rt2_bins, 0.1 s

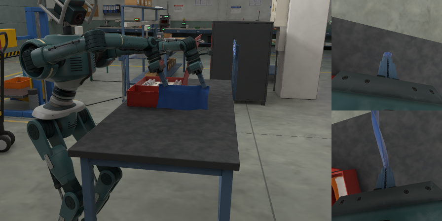R 496 153 185, 39 11 -91, 30 -95 1, 2. L 673 214 186, 39 12 -92, 30 -95 0, 2. Base. Camera 1231 -1207 503, -46 85 -28, 88 48 1

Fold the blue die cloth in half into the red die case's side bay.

0 120 126 133 127 131 127 255 120 125 133 127 132 128 255 128 128 128
